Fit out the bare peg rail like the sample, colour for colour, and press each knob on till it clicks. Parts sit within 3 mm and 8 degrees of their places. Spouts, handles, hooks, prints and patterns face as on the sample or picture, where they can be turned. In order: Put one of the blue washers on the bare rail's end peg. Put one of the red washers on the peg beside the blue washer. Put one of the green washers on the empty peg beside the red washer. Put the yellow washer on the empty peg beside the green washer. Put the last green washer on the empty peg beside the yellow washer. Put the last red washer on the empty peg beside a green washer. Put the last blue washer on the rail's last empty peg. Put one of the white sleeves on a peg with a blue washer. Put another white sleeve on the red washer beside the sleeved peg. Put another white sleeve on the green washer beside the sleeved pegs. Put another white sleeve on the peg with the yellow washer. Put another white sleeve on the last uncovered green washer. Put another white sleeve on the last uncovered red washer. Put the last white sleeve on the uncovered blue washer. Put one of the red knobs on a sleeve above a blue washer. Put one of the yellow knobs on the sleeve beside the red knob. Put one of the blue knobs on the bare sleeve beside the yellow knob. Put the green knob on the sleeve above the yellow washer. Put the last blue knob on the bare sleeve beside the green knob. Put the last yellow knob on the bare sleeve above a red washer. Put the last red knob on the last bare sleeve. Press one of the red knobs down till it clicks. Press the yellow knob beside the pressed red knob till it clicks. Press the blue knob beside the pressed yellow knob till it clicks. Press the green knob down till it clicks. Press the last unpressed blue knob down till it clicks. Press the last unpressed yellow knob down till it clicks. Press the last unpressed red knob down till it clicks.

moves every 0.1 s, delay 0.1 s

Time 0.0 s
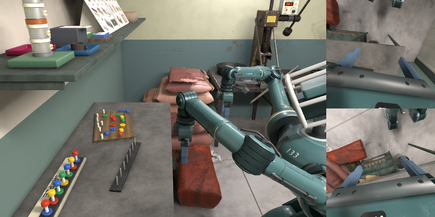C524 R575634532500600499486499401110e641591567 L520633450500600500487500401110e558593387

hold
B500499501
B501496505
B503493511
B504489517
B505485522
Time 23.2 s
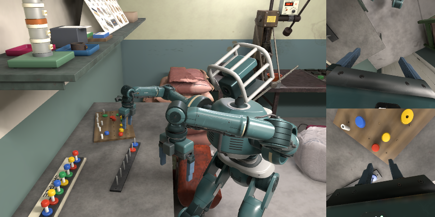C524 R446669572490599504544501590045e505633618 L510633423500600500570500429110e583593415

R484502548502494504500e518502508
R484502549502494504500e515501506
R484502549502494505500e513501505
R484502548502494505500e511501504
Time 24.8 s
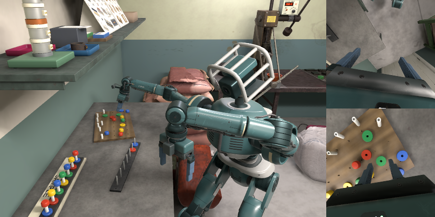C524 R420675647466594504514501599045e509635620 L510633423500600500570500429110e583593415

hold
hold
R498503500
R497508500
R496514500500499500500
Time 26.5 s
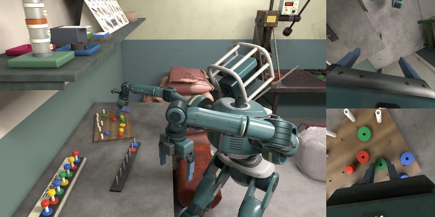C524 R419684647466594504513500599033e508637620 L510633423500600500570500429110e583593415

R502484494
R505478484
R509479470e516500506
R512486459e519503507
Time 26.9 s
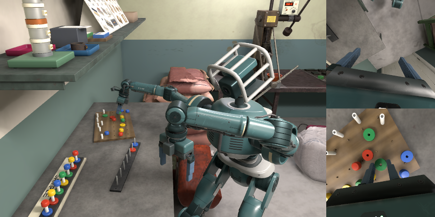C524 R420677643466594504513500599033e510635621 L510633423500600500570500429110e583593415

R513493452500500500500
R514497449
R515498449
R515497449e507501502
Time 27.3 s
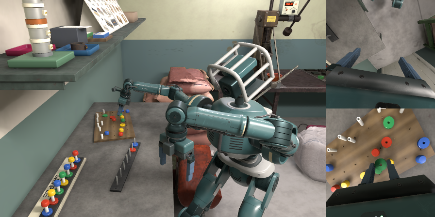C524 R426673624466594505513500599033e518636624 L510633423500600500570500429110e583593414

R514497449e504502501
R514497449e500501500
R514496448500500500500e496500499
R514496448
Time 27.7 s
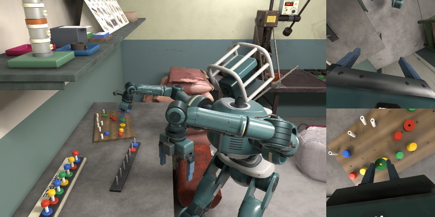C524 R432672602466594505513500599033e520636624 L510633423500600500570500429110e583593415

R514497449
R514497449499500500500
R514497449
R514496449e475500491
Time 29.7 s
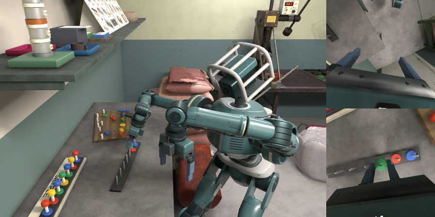C524 R456671522466594504513500599033e477633594 L510633423500600500570500429110e583593415

R499507500501500500500
R499508500
R500509500
R500511501
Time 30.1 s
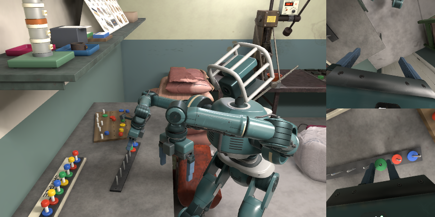C524 R456674523466594505514499599033e477634594 L510633423500600500570500429110e583593414

R500516500
R500518500
R500519500
R500517500
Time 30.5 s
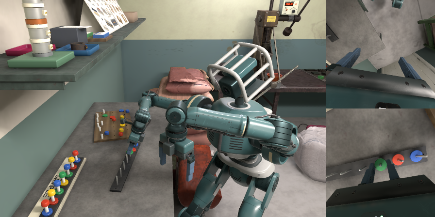C524 R456680523466594505513500599033e477635594 L510633423500600500570500429110e583593414

R500513500
R500508500
R500504500
hold
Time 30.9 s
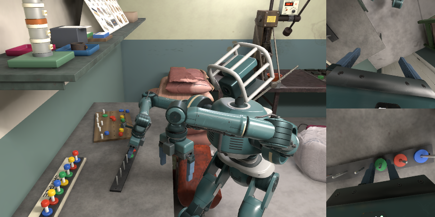C524 R456685523466594505514500599033e478635595 L511633423500600500570500429110e583593414

hold
R500503500500500499512
R500502500
R499495500
R500486499
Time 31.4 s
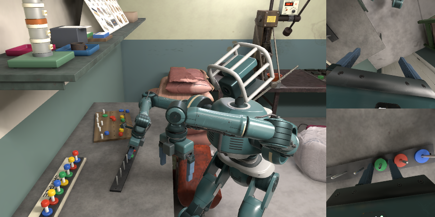C524 R456686523467594505514500599045e478636595 L510634423500600500570500429110e583593414

R500474500
R499464503
R496464515500501498500
R493471528500502497500
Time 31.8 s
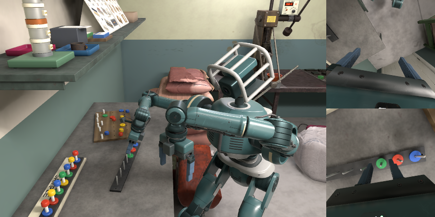C524 R455675523466594505513500599045e477634595 L510633423500600500570500429110e583593414

R489486540499502495500
R487498548499502494500
R486503552499503494500e533502532
R486504552499503494500e531504526
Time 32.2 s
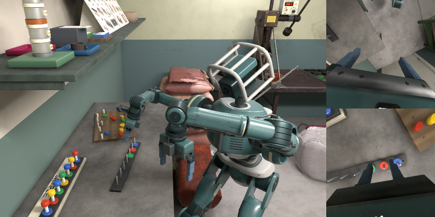C524 R452668536472596504516500599045e487632606 L510633423500600500570500429110e583593414

R486504551499503494500e528503521
R487504552500503494500e525501516
R487504551499503494500
R486504550499503494500
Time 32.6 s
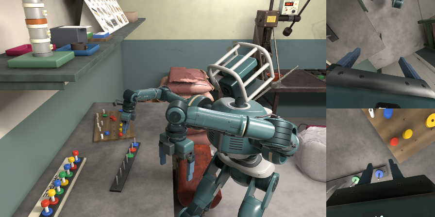C524 R445669558481598504520500598045e500634616 L510633423500600500570500429110e583593415

R485503551499503494500
R486503551499502494500
R487504551499502494500e503501502
R486504551499503494500e500502500
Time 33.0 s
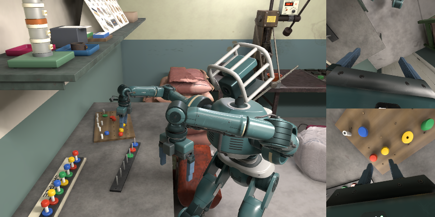C524 R438671583491600502524500597045e506633619 L510633423500600500570500429110e583593415

R487504547499503495500e496500498
R489505541499502496500
R492508526500501497500
R496510512
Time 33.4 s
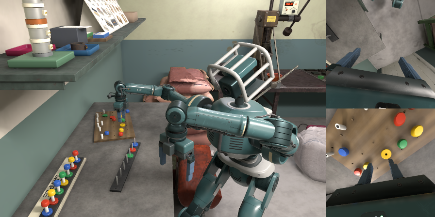C524 R433673601498600500528500596045e505633618 L510633423500600500570500429110e583593414

R498507503
hold
hold
R500500500
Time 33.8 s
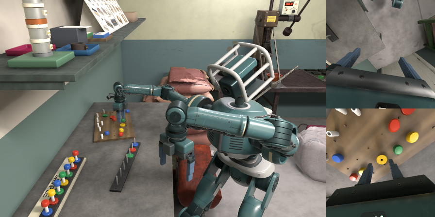C524 R432676606500600500528500596045e504633618 L510633423500600500570500429110e583593414

hold
R501502500
R503506501
R504512502
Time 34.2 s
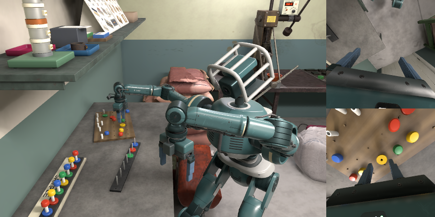C524 R432676606500600500528500596045e505633618 L510633423500600500570500429110e583593414

R503519501
R501520500
R500515500
R500508500
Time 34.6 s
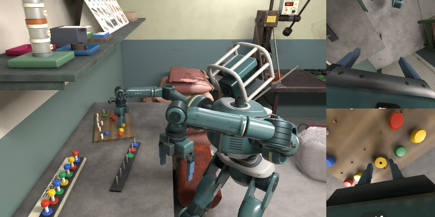C524 R433684607500600500529500596045e507633619 L510633423500600500570500429110e583593414

R500503500
hold
R500500500500500500484
hold
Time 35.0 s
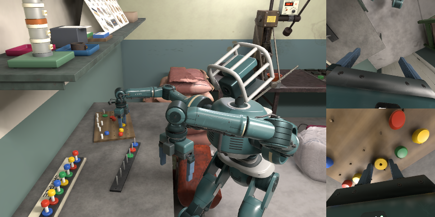C524 R433685607500600500529500596045e507633619 L510633423500600500570500429110e583593414

hold
hold
R500499500
R500494500
R501488497
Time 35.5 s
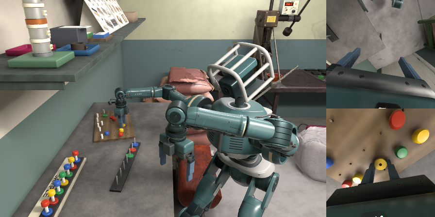C524 R433685607500600500529500596034e507633619 L510633423500600500570500429110e583593414

R503482485e499504500
R506480472e497504498
R508485459500499500500
R510492450500498500500
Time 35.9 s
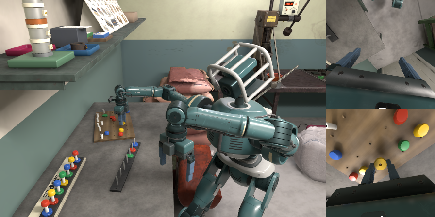C524 R434678601500600500528500596034e506634619 L510633423500600500570500429110e583593415

R510495447
R511495447499498500500
R511496447
R511496447499498500500
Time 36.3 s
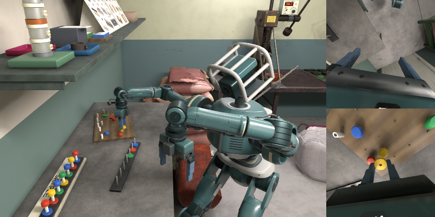C524 R439675579500600500526500597034e502633617 L510633423500600500570500429110e583593415

R510496446
R511496447500498500500
R511495447
R511495446500499500500
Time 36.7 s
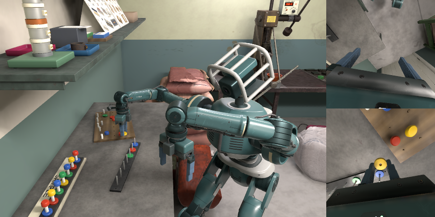C524 R444674556500600500523500597034e493633611 L510633423500600500570500429110e583593415

R510496447499498500500
R510496447
R511496447500498500500
R511496447500498500500e473498462 Le500500500
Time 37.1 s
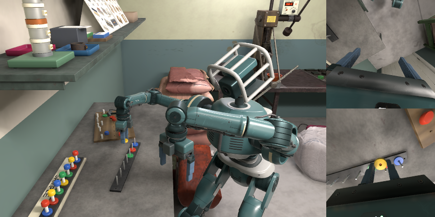C524 R449672533500600500521500598034e481633599 L510633423500600500570500429110e583593415

R510496451e477496463
R509497458499499500500e482497466
R506504472e489501478
R502509487e496501491
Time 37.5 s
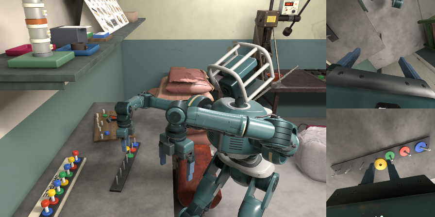C524 R454670512500600500519500598034e470633583 L510633423500600500570500429110e583593415

R500507496
hold
hold
hold
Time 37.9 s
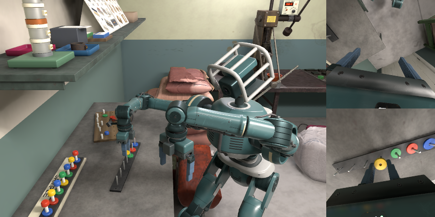C524 R454673509500600500519500598034e469633580 L510633423500600500570500429110e583593415

R501502501
R502505501
R501508501
R500510500
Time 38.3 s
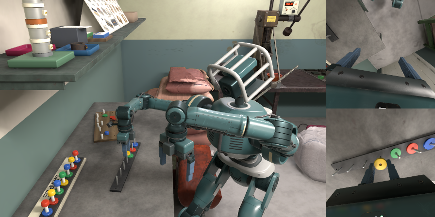C524 R455674509500600500519500598034e470633581 L510633423500600500570500429110e583593414

R500514500
R500518500
R500520500
R500519501
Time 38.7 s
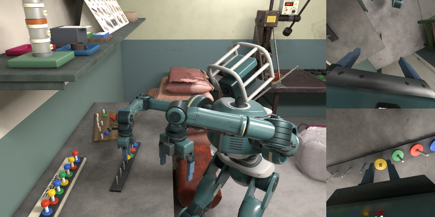C524 R455681509500600500519500598034e470635581 L510633423500600500570500429110e583593414

R500515501
R500510500
hold
hold
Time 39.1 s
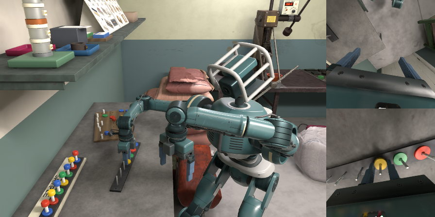C524 R455686509500600500519500598034e470636582 L510633423500600500570500429110e583593414

hold
R500500499500499501511
R500499499
R500494500500500500500
R500486500
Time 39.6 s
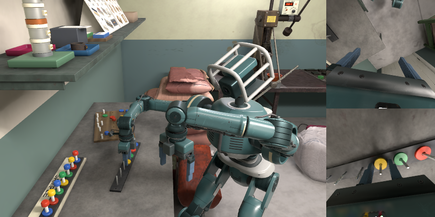C524 R455686509500600500518500598045e470636582 L510633423500600500570500429110e583593414

R500473500
R499464503
R494464515501500502500
R488471528501501503500
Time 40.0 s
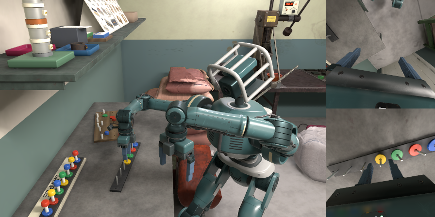C524 R455678509500600500518500598045e470634582 L510633423500600500570500429110e583593414

R483484540501501505500
R481495547502501506500
R480501550502501506500
R480502549502501506500
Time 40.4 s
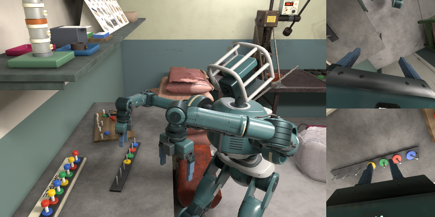C524 R448668525493600501520500598045e476633592 L510633423500600500570500429110e583593414

R479502550502501506500
R479501550502501506500
R479501550501502506500e526502525
R480501549501501507500e524504522
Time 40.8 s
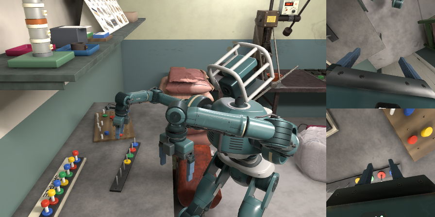C524 R439668546484599504521500598045e487633605 L510633423500600500570500429110e583593414

R480501550502501507500e523503519
R480501549502501506500e521502517
R479501550502501506500
R479501550502501506500
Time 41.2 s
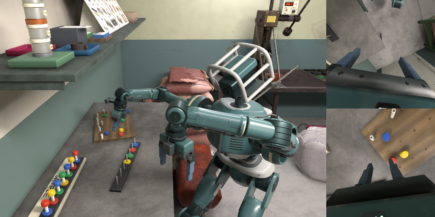C524 R430669568474596506523500597045e497634614 L510633423500600500570500429110e583593415

R479501550502502506500
R479501549502502506500
R478501549502501507500e511502507
R478501550502501507500e508503505
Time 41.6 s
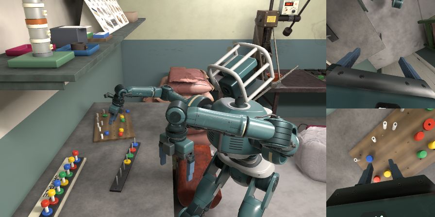C524 R420669589466594509525500597045e504634618 L510633423500600500570500429110e583593415

R479502549502501506500e505503503
R479502549502501506500e502502500
R479501549502501507500e501501500
R479501549502501507500e497502498
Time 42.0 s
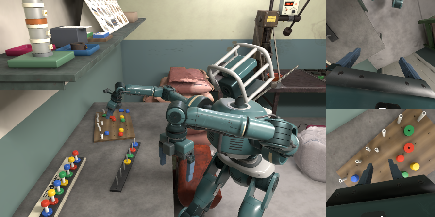C524 R411670611458590512526500596045e506635619 L510634423500600500570500429110e583593415

R479501549502501506500e492502496
R479501547501501506500e489501494
R480502545501501506500e486500492
R482503539502501506500e484500491
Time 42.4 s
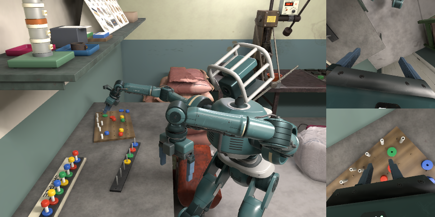C524 R403670630451586514528500596045e503635617 L510633423500600500570500429110e583593415

R487506525e488501492
R494509511e494501496
R497507502500500501500e499501499
Re500501500
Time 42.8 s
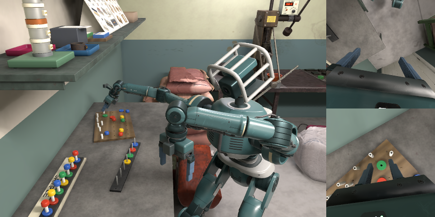C524 R396673644445582516529500596045e498636614 L510633423500600500570500429110e583593415

hold
hold
R498504499
R497509498
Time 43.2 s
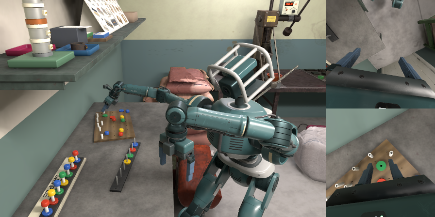C524 R396674644445582517529500596045e498636614 L510633423500600500570500429110e583593415

R497516498
R498520499
R499518499
R500512499
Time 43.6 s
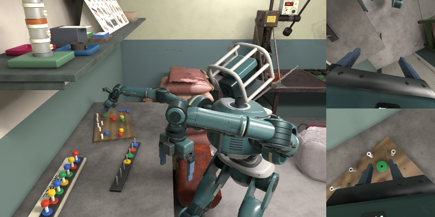C524 R395680644445582517529500596045e497636614 L510633423500600500570500429110e583593415

R500506500
hold
R500500500
R500500499500500500484
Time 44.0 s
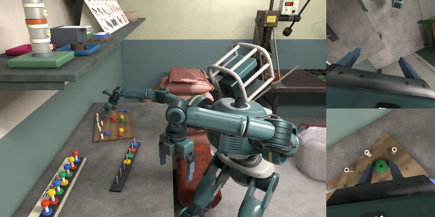C524 R395683644445582517529500596045e497637614 L510633423500600500570500429110e583593415

R500500500
hold
hold
R500499500
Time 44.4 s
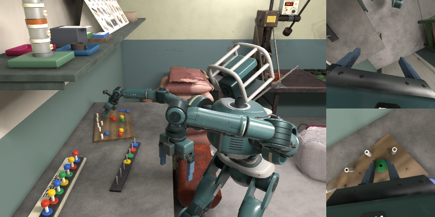C524 R395683644445582517529500596034e497637614 L510633423500600500570500429110e583593415

R500494499
R502488496
R506485484500499500500
R511484471500498500500e519501511
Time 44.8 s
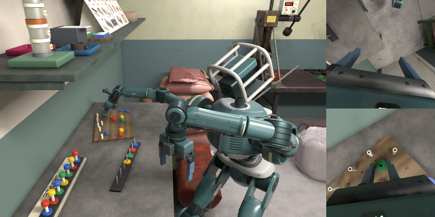C524 R395681643445582517529500596033e498636614 L510633423500600500570500429110e583593415

R515488460500498500500e523503512
R517493453500498500500
R519497450500497500500
R519498449500497500500
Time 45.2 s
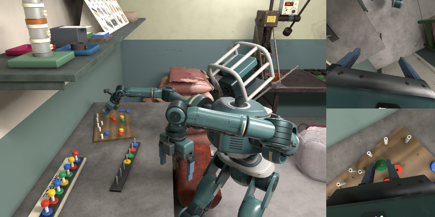C524 R402675624444582515526499597033e506636619 L510633423500600500570500429110e583592414

R519497449499497500500
R518497449e505501502
R519497450500498499500
R518496449500497500500
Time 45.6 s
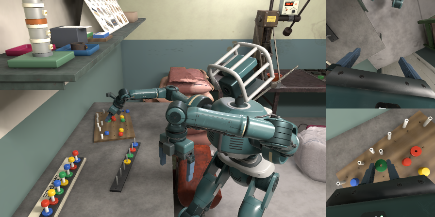C524 R410674605444582513522500597033e512635621 L510634423500600500570500429110e583593414

R518496449500497500500
R519497449499497500500
R518497449499497500500e488500495
R518497449e484501493
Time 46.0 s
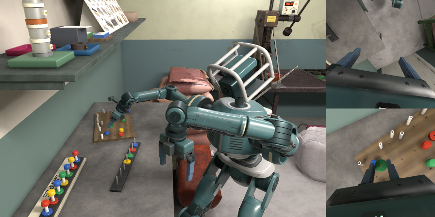C524 R419672581443581510518500598033e510634621 L510633423500600500570500429110e583593415

R518497449500498499500e480500491
R519496450500497500500e477499488
R519496450500497500500e475500485
R518496450500497500500
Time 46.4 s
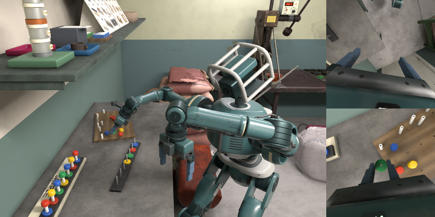C524 R428671559443582508514500599033e502634617 L510633423500600500570500429110e583593415

R518496449500497500500
R519497449500497500500
R518497450
R518497449499498500500
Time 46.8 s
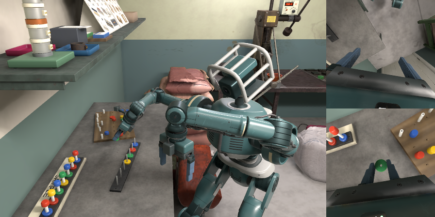C524 R436669537442582507510499599033e489634607 L510633423500600500570500429110e583593415

R519497449499497500500
R519496450500497500500e470497457
R519496449500497499500e472495453
R518497450500497500500e475496451
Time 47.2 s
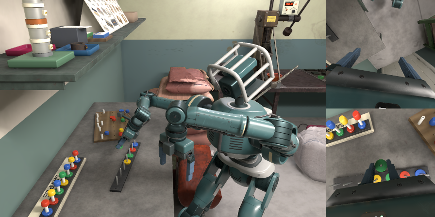C524 R444668516442582504507500600033e474633590 L510633423500600500570500429110e583593415

R517497453500497500500e480498452
R515499459e485498457
R510504474499499500500e492500474
R505509488e498501487
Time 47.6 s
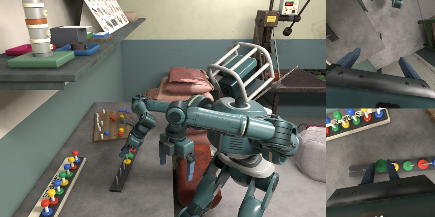C524 R451667497443582502504500600033e466632569 L510633423500600500570500429110e583593415

R502508497500499500500
R500502499
hold
hold
